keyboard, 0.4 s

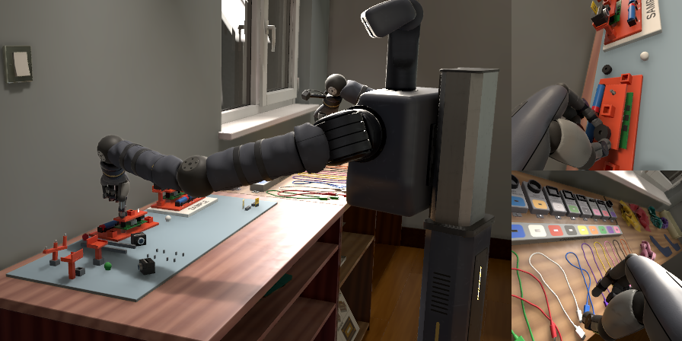R 243 340 2162, 8 100 4, -27 -1 96, 13, tips 15 27 124, 15 66 126, 7 44 74, -10 40 66, -22 39 60. L -364 476 1652, 0 100 0, 16 0 -99, 8, tips 16 -31 124, 16 -62 125, 7 -44 63, -10 -42 56, -22 -41 51. Base. Camera 551, 0 21 98, 100 -2 0

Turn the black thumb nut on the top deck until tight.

R> x1 L> d1 r6 w1 q2 z3 thumb -1 21 6 index -3 -20 7
